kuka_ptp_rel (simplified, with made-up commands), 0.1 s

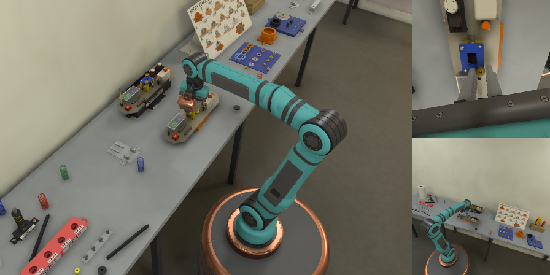R joints 33 -18 118 0 80 -115, 406 -225 945, 1 0 -100, -99 15 -1, 17. Camera 201 1031 2125, 8 -68 -73, -98 -17 6

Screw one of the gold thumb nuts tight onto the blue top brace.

GRIP(9.2)
